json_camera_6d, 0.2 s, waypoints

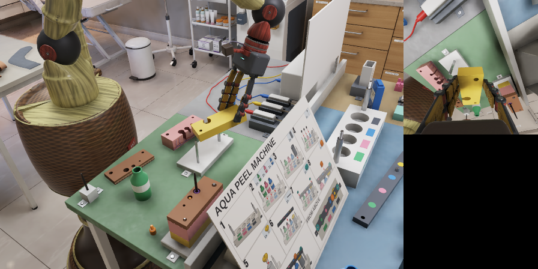R 87 -70 957, -28 86 43, 44 52 -74, 55. Base. Camera 1569, -7 -80 -60
{"arm": {"position": [0.087, -0.070, 0.957], "rotation": [0.853, 0.019, 0.522, 0.438, 0.517, -0.735], "gripper": 0.055}, "base": [0.000, 0.000, 0.000]}

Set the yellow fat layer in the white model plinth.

{"arm": {"position": [0.068, -0.072, 0.965], "rotation": [0.761, -0.025, 0.649, 0.587, 0.454, -0.670], "gripper": 0.045}, "base": [0.000, 0.000, 0.000]}
